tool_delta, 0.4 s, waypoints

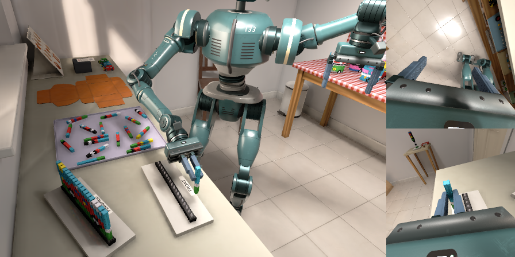R 32 508 583, 42 35 -84, -89 0 -45, 13. L 472 266 729, 0 100 0, -95 0 30, 110. Base. Camera 628, 2 51 86, 100 -4 0

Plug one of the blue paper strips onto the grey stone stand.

R504523524501501501496 L500500500 B500500500
